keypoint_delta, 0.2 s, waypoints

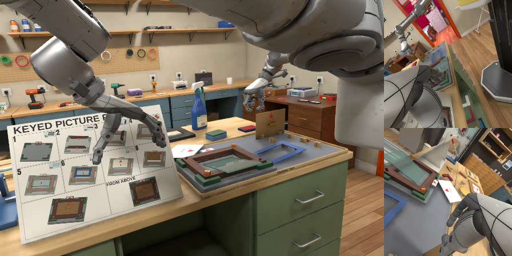R 267 254 1154, -1 100 0, -96 -1 -28, 8, tips 17 34 123, 18 69 124, 7 47 80, -11 43 72. L -148 198 542, 0 100 0, -79 0 -61, 104, tips 7 24 126, 25 -126 126, 7 -127 126, -11 -127 123. Base. Camera 1266, -2 26 96, 100 7 0

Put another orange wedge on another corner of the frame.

R527491548498500499507500498t500500500i500500500m500501500r500500500 L500500500503500503496500497t500501500i501500499m500500500r500499500 B500500500
